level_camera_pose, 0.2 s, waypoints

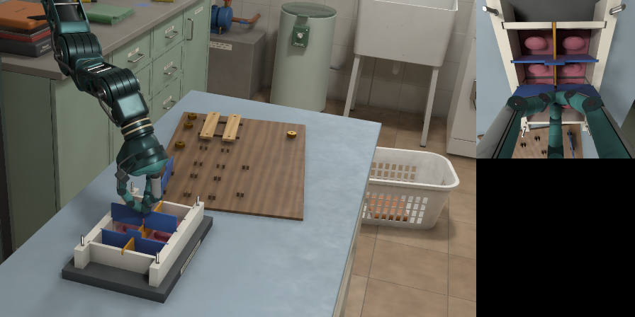R -140 688 1178, 2 100 8, -69 -5 72, 1, tips 0 -7 151, 6 4 151, -10 6 153. Base. Camera 800, 3 44 90, 100 -8 0
R465672544502600508431495572001t500500500i500500500m500500500 B500500500

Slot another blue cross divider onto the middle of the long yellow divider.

R465675544502600508431495572000t500511494i486492491m518490489
